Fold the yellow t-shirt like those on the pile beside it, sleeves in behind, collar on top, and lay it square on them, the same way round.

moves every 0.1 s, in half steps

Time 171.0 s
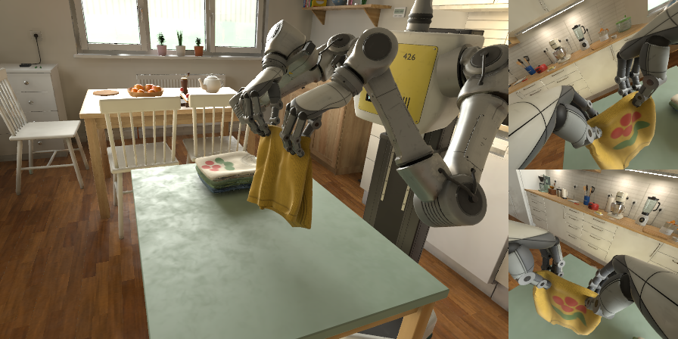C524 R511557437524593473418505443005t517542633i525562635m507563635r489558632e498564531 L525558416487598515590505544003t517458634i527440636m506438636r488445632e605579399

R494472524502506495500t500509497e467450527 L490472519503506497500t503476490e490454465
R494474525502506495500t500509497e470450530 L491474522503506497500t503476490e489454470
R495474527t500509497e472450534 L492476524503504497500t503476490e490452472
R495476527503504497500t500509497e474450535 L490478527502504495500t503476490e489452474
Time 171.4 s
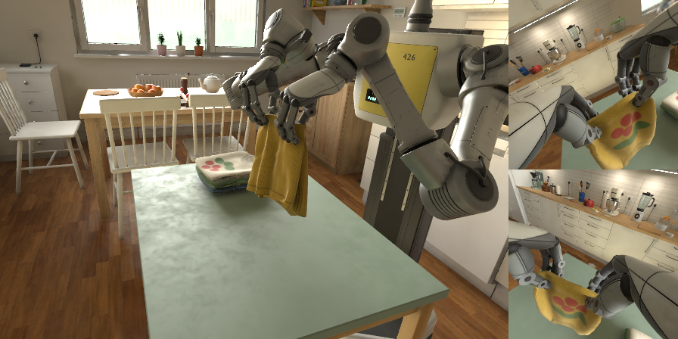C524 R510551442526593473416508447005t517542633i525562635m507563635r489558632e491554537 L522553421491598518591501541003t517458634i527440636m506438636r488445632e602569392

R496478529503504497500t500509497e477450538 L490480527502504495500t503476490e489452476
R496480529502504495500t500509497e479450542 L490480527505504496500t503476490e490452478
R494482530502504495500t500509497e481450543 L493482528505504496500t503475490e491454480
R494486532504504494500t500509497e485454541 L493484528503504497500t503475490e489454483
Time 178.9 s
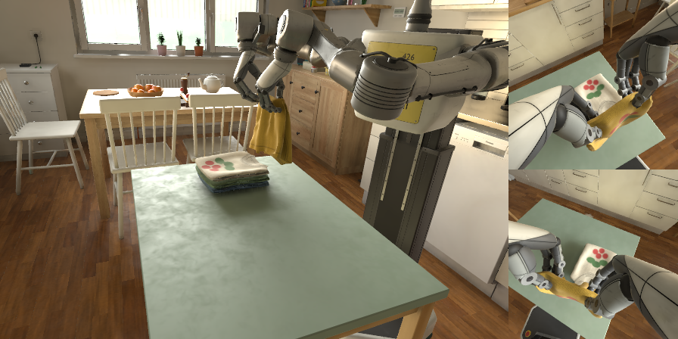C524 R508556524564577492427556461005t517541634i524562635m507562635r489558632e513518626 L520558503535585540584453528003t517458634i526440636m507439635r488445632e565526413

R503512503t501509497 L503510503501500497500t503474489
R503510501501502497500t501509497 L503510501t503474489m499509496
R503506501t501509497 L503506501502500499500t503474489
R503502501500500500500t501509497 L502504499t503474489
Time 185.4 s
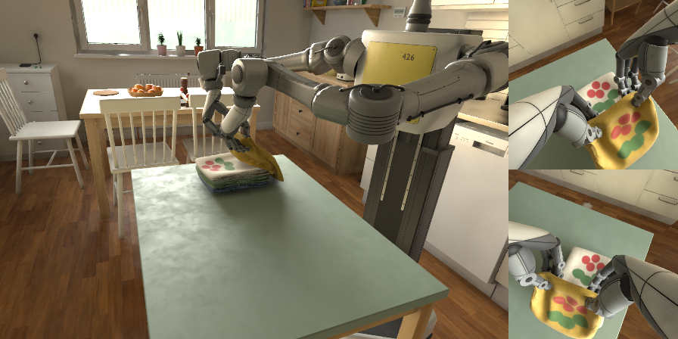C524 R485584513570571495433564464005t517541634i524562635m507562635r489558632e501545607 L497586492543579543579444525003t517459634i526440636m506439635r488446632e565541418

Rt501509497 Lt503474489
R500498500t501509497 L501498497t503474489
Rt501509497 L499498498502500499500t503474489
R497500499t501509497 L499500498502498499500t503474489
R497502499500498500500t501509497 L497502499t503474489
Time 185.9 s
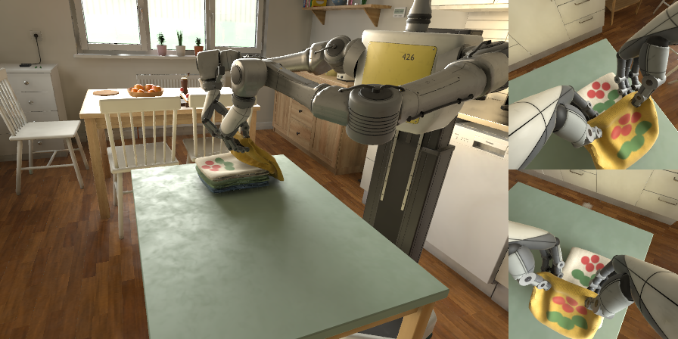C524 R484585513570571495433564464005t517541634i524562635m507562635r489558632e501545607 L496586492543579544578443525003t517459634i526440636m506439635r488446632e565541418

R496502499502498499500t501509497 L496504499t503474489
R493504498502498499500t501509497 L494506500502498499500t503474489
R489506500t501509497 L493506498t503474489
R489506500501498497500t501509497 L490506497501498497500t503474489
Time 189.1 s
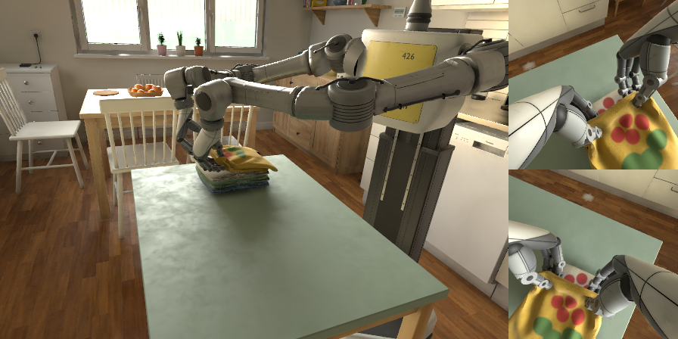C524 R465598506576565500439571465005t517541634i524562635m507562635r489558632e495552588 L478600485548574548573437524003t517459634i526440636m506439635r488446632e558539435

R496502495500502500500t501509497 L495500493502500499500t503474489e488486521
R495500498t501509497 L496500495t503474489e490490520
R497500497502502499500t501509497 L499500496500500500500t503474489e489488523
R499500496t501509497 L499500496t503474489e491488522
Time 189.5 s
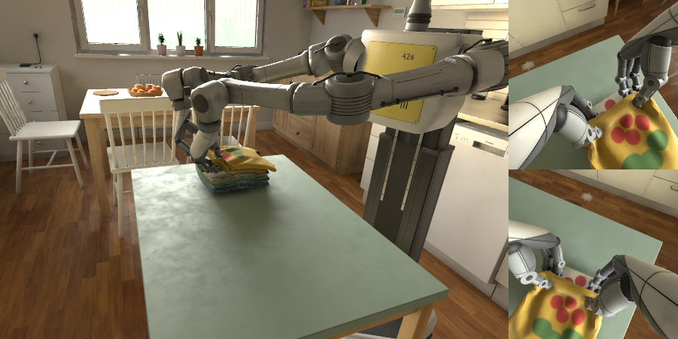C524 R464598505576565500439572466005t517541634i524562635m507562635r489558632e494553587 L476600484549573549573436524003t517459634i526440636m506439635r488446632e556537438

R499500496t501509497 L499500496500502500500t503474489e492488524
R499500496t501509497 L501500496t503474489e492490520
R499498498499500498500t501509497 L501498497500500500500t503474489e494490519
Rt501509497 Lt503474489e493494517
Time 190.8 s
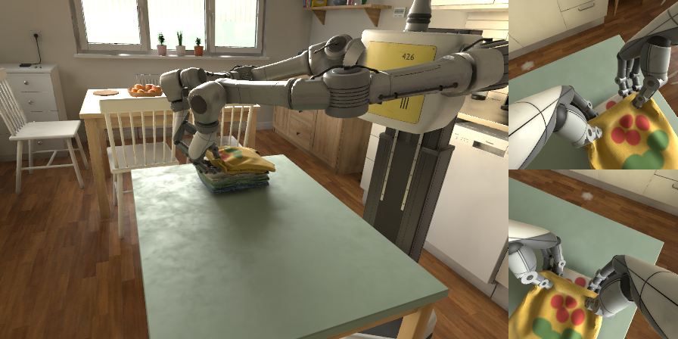C524 R463599504577564500440572466005t517541634i524562635m507562635r489558632e494553585 L475601483549573548573435523003t517459634i526440636m506439635r488446632e555534439

Rt501509497 Lt503474489
Rt501509497 Lt503474489
Rt501509497 Lt503474489
Rt501509497 Lt503474489
Rt501509497 Lt503474489
Rt501509497 Lt503474489
Rt501509497 Lt503474489
Rt501509497 Lt503474489
Rt501509497 Lt503474489
Rt501509497 Lt503474489
Rt501509497 Lt503474489
Rt501509497 Lt503474489
Rt501509497 Lt503474489
Rt501509497 Lt503474489
Rt501509497 Lt503474489
Rt501509497 Lt503474489
Rt501509497 Lt503474489
Rt501509497 Lt503474489
Rt501509497 Lt503474489
Rt501509497 Lt503474489
Rt501509497 Lt503474489
Rt501509497 Lt503474489
Rt501509497 Lt503474489
Rt501509497 Lt503474489
Rt501509497 Lt503474489
Rt501509497 Lt503474489
Rt501509497 Lt503474489
Rt501509497 Lt503474489
Rt501509497 Lt503474489
Rt501509497 Lt503474489
Rt501509497 Lt503474489
Rt501509497 Lt503474489
Rt501509497 Lt503474489
Rt501509497 Lt503474489
Rt501509497 Lt503474489
Rt501509497 Lt503474489
Rt501509497 Lt503474489
Rt501509497 Lt503474489
Rt501509497 Lt503474489
Rt501509497 Lt503474489
Rt501509497 Lt503474489
Rt501509497 Lt503474489
Rt501509497 Lt503474489
Rt501509497 Lt503474489
Rt501509497 Lt503474489
Rt501509497 Lt503474489
Rt501509497 Lt503474489
Rt501509497 Lt503474489
Rt501509497 Lt503474489
Rt501509497 Lt503474489
Rt501509497 Lt503474489
Rt501509497 Lt503474489
Rt501509497 Lt503474489
Rt501509497 Lt503474489
Rt501509497 Lt503474489
Rt501509497 Lt503474489
Rt501509497 Lt503474489
Rt501509497 Lt503474489
Rt501509497 Lt503474489
Rt501509497 Lt503474489
Rt501509497 Lt503474489
Rt501509497 Lt503474489
Rt501509497 Lt503474489
Rt501509497 Lt503474489
Rt501509497 Lt503474489
Rt501509497 Lt503474489
Rt501509497 Lt503474489
Rt501509497 Lt503474489
Rt501509497 Lt503474489
Rt501509497 Lt503474489
Rt501509497 Lt503474489
Rt501509497 Lt503474489
Rt501509497 Lt503474489
Rt501509497 Lt503474489
Rt501509497 Lt503474489
Rt501509497 Lt503474489
Rt501509497 Lt503474489
Rt501509497 Lt503474489
Rt501509497 Lt503474489
Rt501509497 Lt503474489
Rt501509497 Lt503474489
Rt501509497 Lt503474489
Rt501509497 Lt503474489
Rt501509497 Lt503474489
Rt501509497 Lt503474489
Rt501509497 Lt503474489
Rt501509497 Lt503474489
Rt501509497 Lt503474489
Rt501509497 Lt503474489
Rt501509497 Lt503474489
Rt501509497 Lt503474489
Rt501509497 Lt503474489
Rt501509497 Lt503474489
Rt501509497 Lt503474489
Rt501509497 Lt503474489
Rt501509497 Lt503474489
Rt501509497 Lt503474489
Rt501509497 Lt503474489
Rt501509497 Lt503474489
Rt501509497 Lt503474489
Rt501509497 Lt503474489
Rt501509497 Lt503474489
Rt501509497 Lt503474489
R502498499t501509497 Lt503474489
Rt501509497 L504498499t503474489e497494514
R499498498t501509497 Lt503474489e495490515
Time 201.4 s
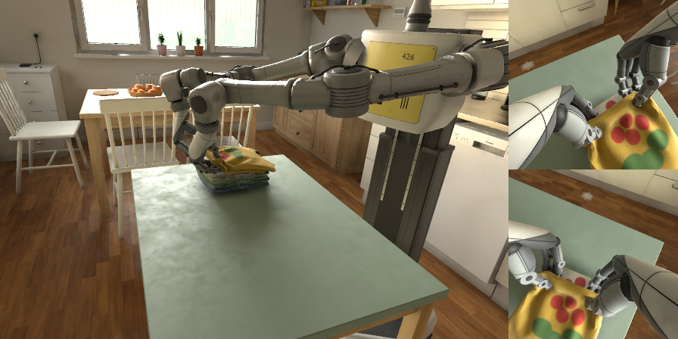C524 R463599504577564500440572466005t517541634i524562635m507562635r489558632e494553585 L475601483549572548573435523003t517459634i526440636m506439635r488446632e555533439

R499498498499500503500t501509497 L501498497t503474489
R499498496t501509497 L501498497t503474489
R497498497t501509497 L501498496499498503500t503474489
R496498495501498502500t501509497 L499498496t503474489
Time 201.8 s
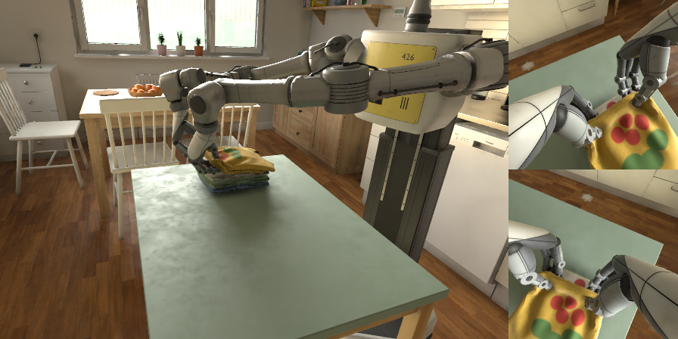C524 R462599504576565499439571465005t517541634i524562635m507562635r489558632e493553585 L474601483548573548573436524003t517459634i526440636m506439635r488446632e555532440

R494498496499498503500t501509497 L499498496499498503500t503474489
R495498498t501509497 L499498498t503474489
R495498498499500503500t501509497 L499498498499500503500t503474489
R495498498499500504500t501509497 L499498496499500503500t503474489
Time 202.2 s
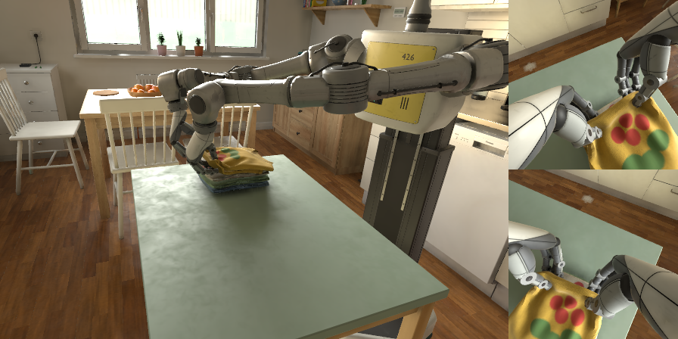C524 R460599503575566500439570464005t517541634i524562635m507562635r489558632e493553583 L473601482547574548574437525003t517459634i526440636m506439635r488446632e555532441

R494498496t501509497 L499498496499498503500t503474489
R496498495499498503500t501509497 L499500496499498503500t503474489
R496498495t501509497 L499500498499498503500t503474489
R497498497t501509497 L501498497t503474489
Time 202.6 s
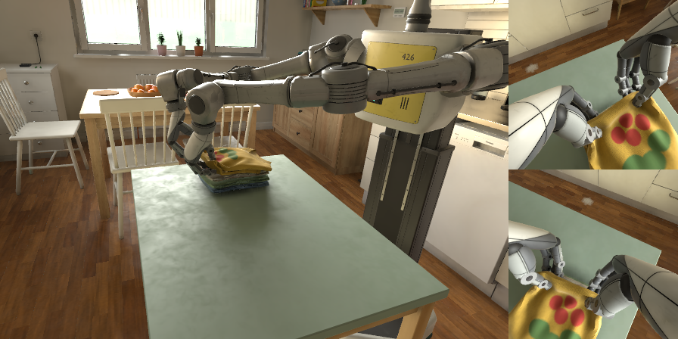C524 R459599502574567500438569463005t517541634i524562635m507562635r489558632e493553582 L472601482545575548574438526003t517458634i526440636m506439635r488446632e555532442

R499498496499500503500t501509497 L501498497t503474489
R499498498t501509497 L501498497499500503500t503474489
Rt501509497 Lt503474489
Rt501509497 Lt503474489
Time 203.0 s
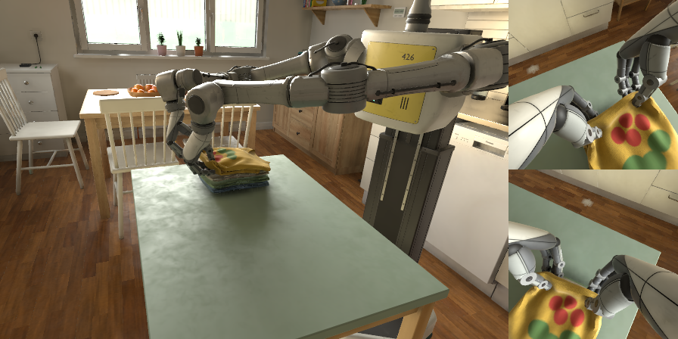C524 R458600502574568500437568463005t517541634i524562635m507562635r489558632e493553582 L471602481545576548575439527003t517458634i526440636m506439635r488446632e555532442

Rt501509497 Lt503474489
Rt501509497 Lt503474489
Rt501509497 Lt503474489
Rt501509497 Lt503474489
Rt501509497 Lt503474489
Rt501509497 Lt503474489
Rt501509497 Lt503474489
Rt501509497 Lt503474489
Rt501509497 Lt503474489
Rt501509497 Lt503474489
Rt501509497 Lt503474489
Rt501509497 Lt503474489
Rt501509497 Lt503474489
Rt501509497 Lt503474489
Rt501509497 Lt503474489
Rt501509497 Lt503474489
Rt501509497 Lt503474489
Rt501509497 Lt503474489
Rt501509497 Lt503474489
Rt501509497 Lt503474489
Rt501509497 Lt503474489
Rt501509497 Lt503474489
Rt501509497 Lt503474489
Rt501509497 Lt503474489
Rt501509497 Lt503474489
Rt501509497 Lt503474489
Rt501509497 Lt503474489
Rt501509497 Lt503474489
Rt501509497 Lt503474489
Rt501509497 Lt503474489
Rt501509497 Lt503474489
Rt501509497 Lt503474489
Rt501509497 Lt503474489
Rt501509497 Lt503474489
Rt501509497 Lt503474489
Rt501509497 Lt503474489
Rt501509497 Lt503474489
Rt501509497 Lt503474489
Rt501509497 Lt503474489
Rt501509497 Lt503474489
Rt501509497i500495498m500497499 Lt503475490
Rt500504499i500498500m500499500r500502500 Lt502484494i497510496m500505498r500497500
R501496497t499498500i500502500m500502500r500506500 L504496499t500496498i498502498m500501499r500494500
Rt499493500i500505500m500504500r500509499 Lt499505500i499495499m500496500r500491499
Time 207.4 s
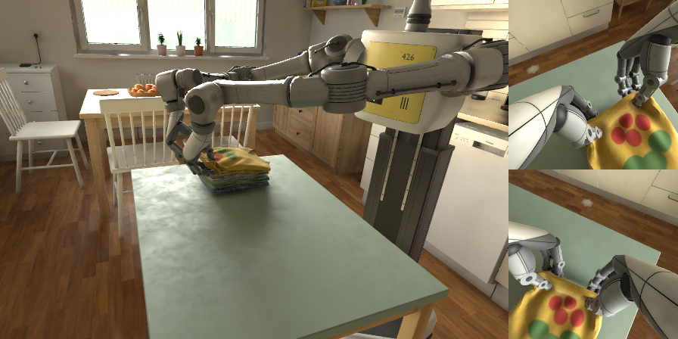C524 R458600502573568499437568463006t517541634i525562635m507563635r489559632e493553582 L471602481545576548575439527003t517459634i526440636m506439636r488444632e555532443

Rt499495500i500503500m500502500r500506499 L504494499t500502500i499498499m500500499r500494500
R502496499501498502500t499492500i500506500m500505500r500506500 Lt499505500i499496499m500497499r500494500
R502494499t499497500i500503500m500503500r500503500 L504494501m500498500
R501494497t499496500i500504500m500505500r500505500 L504494501499500503500t499507500i500495500m500495500r500494500
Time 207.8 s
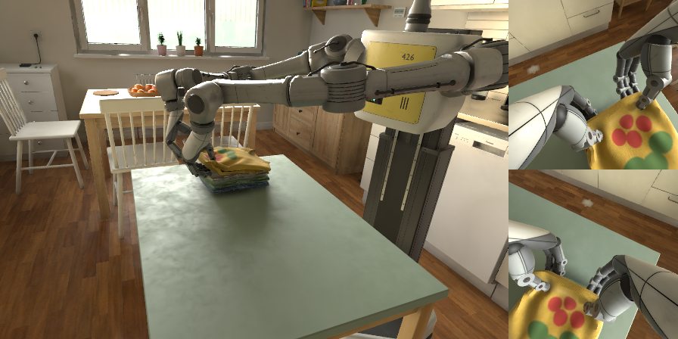C524 R457599502573568500437568462018t516533634i525567635m507567635r489568631e492553581 L470601481545576548575439527011t516463634i525436635m506436635r488436631e554532443

Rr500503500 L504494499t500502500i500498501m500498501r500497500
R502494499498500501500t499496500i500504500m500504500r500504500 L503494497t499504500i500495501m500495500r500495500
R500494500 L503494497t500502500i500497500m500497500
R500494500t499496500i500504500m500504500r500504500 L504494499t499505500i500494500m500494500r500494500
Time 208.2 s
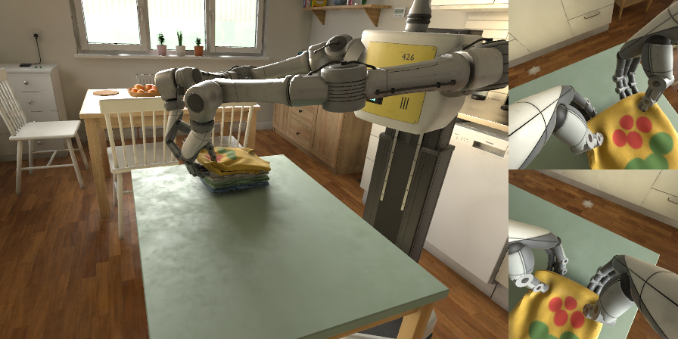C524 R457598501573568500437567462027t515529634i525572635m507572635r489573631e492553581 L470600481544576547575440527022t515468634i524430636m506430635r488430631e554532443

R501496497 L504494501499500503500t500501500i500499500m500499500r500499500
R501496497501500502500t499496500i500504500m500504500r500504500 L504494499t499504500i500496500m500496500r500496500
R499494498 L503494497t500502500i500499500m500498500r500498500e497492516
R499494498499500503500t499496500i500504500m500503500r500504500 L504494499t499505500i500495500m500495500r500495500e498492518
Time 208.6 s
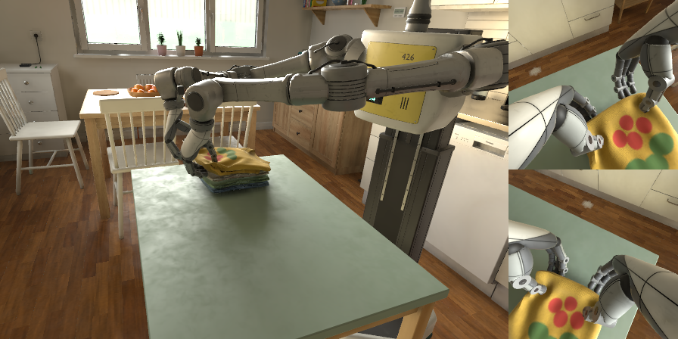C524 R456598501572569500436567462035t514525634i525576635m507577635r489577631e492552581 L469600480543577547576441527030t515472634i525426635m506426635r488426631e554531443

R500494500 L502494499499500503500t500502500i500499500m500499500r500499500e498498513
R500494500499500503500t499496500i500504500m500504500r500504500 L502494499t499504500i500496500m500496500r500496500
R499494498t500498500i500502500r500502500 L503492497499500503500t500502500i500499500m500499500r500499500
R499494496499500503500t499496500i500504500m500504500r500503500 L503492497t499505500i500495500m500495500r500495500
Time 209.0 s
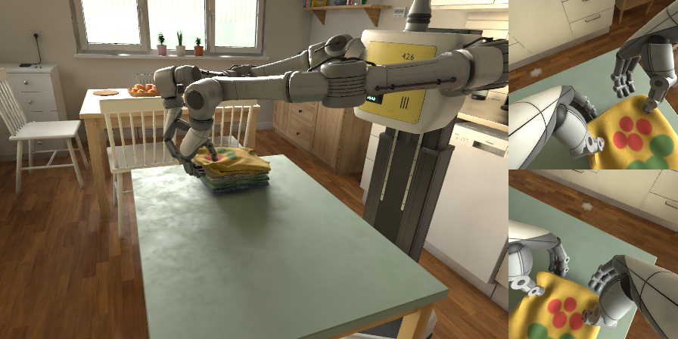C524 R456597501572570499435566461042t514522634i525580635m507580635r489580631e492552581 L469599480542578546576442528036t514475634i525423636m506423635r488423631e554530443

R499492496t500498500i500502500 L501492496499500503500t500501500i500499500m500499500r500499500
R499492498499500503500t499496500i500504500m500503500r500504500 L499492498t499504500i500496500m500496500r500496500
R499492498499500503500t500498500i500502500 L501492497499500503500t500501500i500499500m500499500r501499500
R497492497497500503500t500497500i500502500m500502500r500503500 L501492497498498505500t499505500i500495500m500495500r501495500
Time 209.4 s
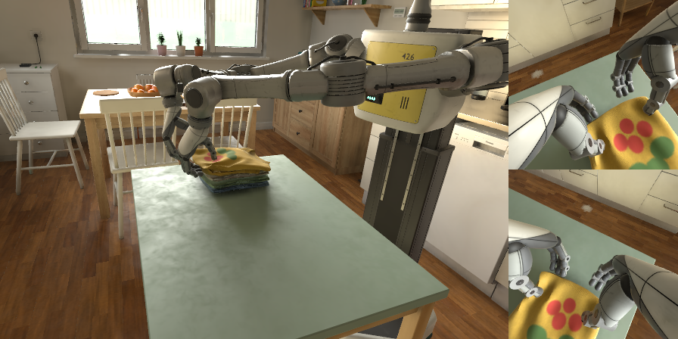C524 R455596500570571499434564461050t513518634i525584635m507584635r488584631e492552581 L467598480541579546577443528043t514479634i525420636m507419635r488419631e554529444

R496490495498500505500i500502500m500502500 L501492496498498505500t500501500i500499500m500499500r500499500
R497490497498500505500 L499490496498500505500t499503500i500497500m500497500r500497500
R497490497496500508500t500499500r500501500 L499490496496502508500m500499500
R497490497496500508500 L499490498496500508500t500502500i500498500m500498500r500498500
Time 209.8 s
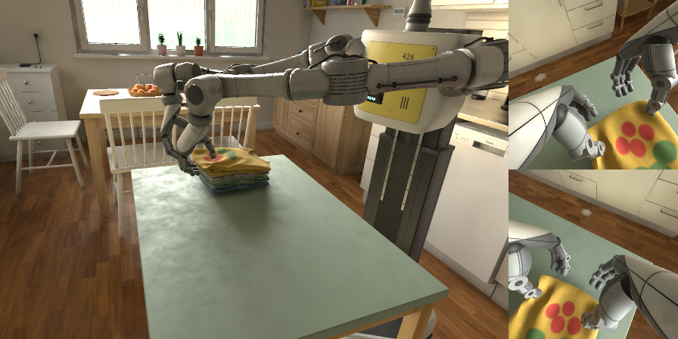C524 R453595499568574497432561459053t513517634i525586635m507586635r488586631e492551581 L466597479538582544580447530049t513482634i525417636m507416635r489416631e554528441

R497490497496500508500t500499500i500501500m499501500r500501500 L501492497496500508500e501490496
R497490497494500508500 L499490496494500508500t500502500i500498500m500498500r500498500
R497490499494500508500t500499500r500501500 L498490494494500508500
R499492498496500508500t500499500 L499492498496500508500
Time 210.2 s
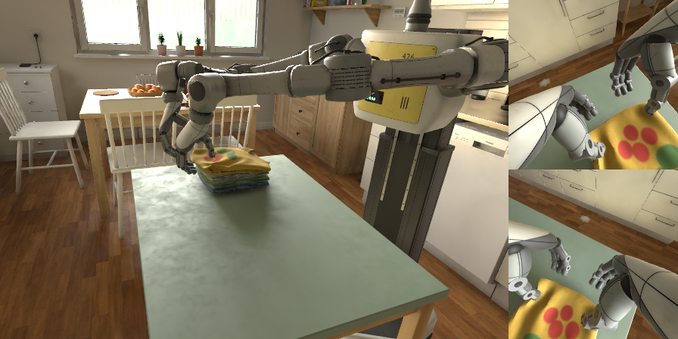C524 R452594499563577495429555457055t513516634i525586635m506586635r488587631e492551583 L464596478533585541582453531053t513484634i525415636m507415635r489414631e555525439

R499492498496500508500t500499500i500501500m500501500r500501500 L501492497496500508500t500501500i500499500m500499500r500499500
R499494496496500508500t500499500 L501492497496500508500
R499494498t500499500r500501500 L501494497498500507500t500501500i500499500r500499500
R502496499499500503500 L502496499
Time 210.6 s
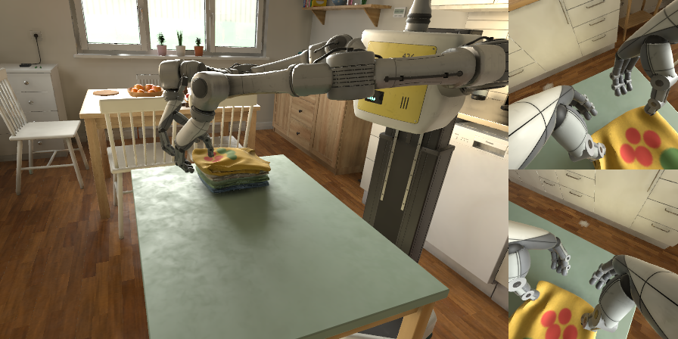C524 R451593498560580493426551456056t513515634i525587635m506587635r488588631e493551584 L464595477529587539585458532054t513484634i525414636m507414635r489413631e555524436

R502496499499500503500 L501496497499500503500
hold
hold
L506498500
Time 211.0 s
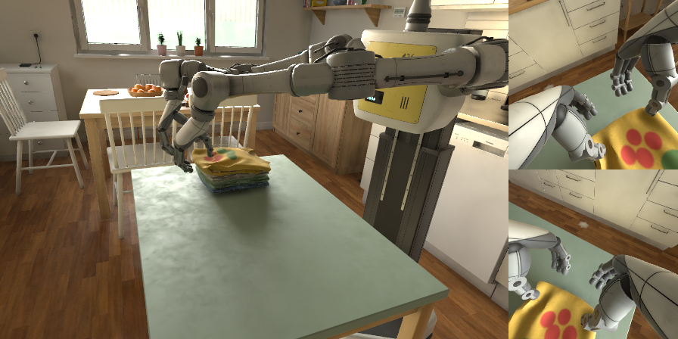C524 R450593498559581493426550455057t513515634i525587635m506587635r488588631e493551585 L463595477528588538585459533055t513485634i525414636m507414635r489413631e555524436

hold
hold
R504494501t500499500i500501500m500501500r500501500 L504496499t500501500m500499500
R504492501499498503500 L504492499i500499500r500499500
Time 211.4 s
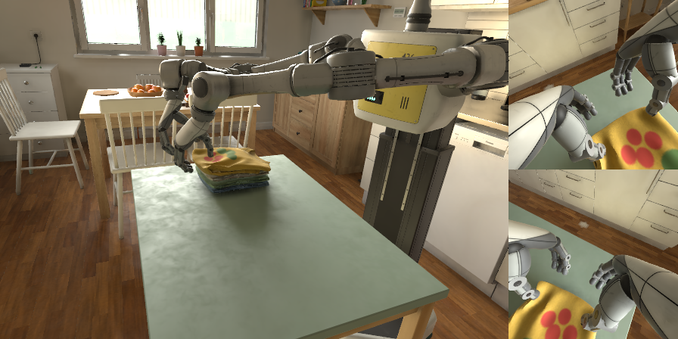C524 R451592498559581493426550455057t513514634i525587635m506588635r488588631e493551585 L463594477528588538585459533056t513485634i525413636m507413635r489413631e555524435

R503488501499496504500t500498500i500502500m500501500r500501500 L503486501499500503500
R503484501499494504500m500501500r500501500 L503482501498502505500
R503480501498492505500m500501500 L504480499496504506500
R503478503498492507500t500499500i500501500m500502500r500501500 L505478496496504506500t500501500m500499500
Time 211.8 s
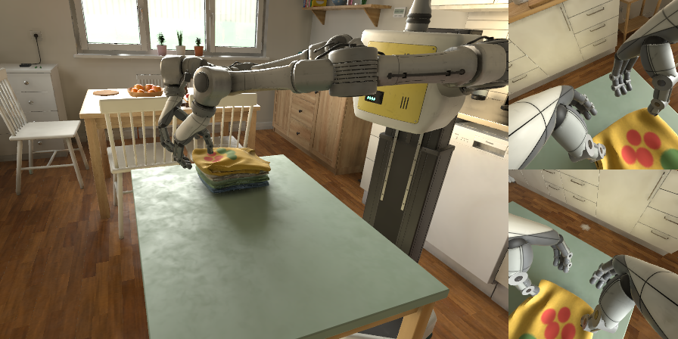C524 R450590499556583494426547451060t512513634i525589635m506589635r488589631e493550586 L463591477526590536587462532057t513485634i525413636m507413635r489412631e556522434

R503476503499490509500t500499500r500501500 L505474496496504506500
R504474505499488509500t500499500i500501500r500501500 L504470494496504506500i500499500r500499500
R504474505499488509500t500499500r500501500 L506470492494506506500
R505474507496488508500t500499500i500501500m500501500r500501500 L509470488494506506500t500501500i500499500m500499500r500499500e504478488
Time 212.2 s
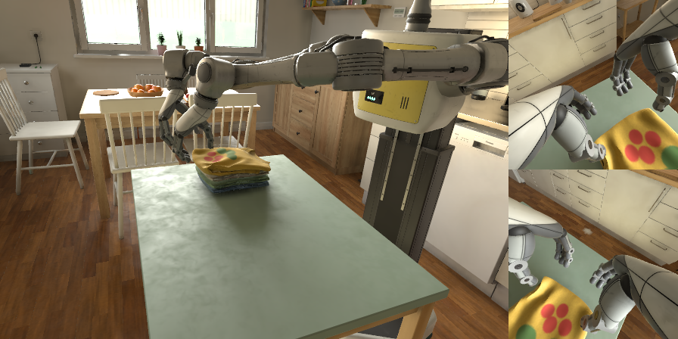C524 R450585500551586498428542445062t512512634i525590635m506590635r488590631e493548587 L463586475523592531590467530058t513486634i525412636m507412635r489411631e556518431

R505474509496488508500t500499500i500501500r500502500 L512470485496506506500
R506476511497488510500t500499500 L514470485496506506500t500501500i500499500r500499500
R507480512497486510500t500498500i500502500m500502500r500502500 L517472481496506506500
R507482514497486510500m500501500r500501500 L518474479496506506500t500501500i500499500m500499500r500499500
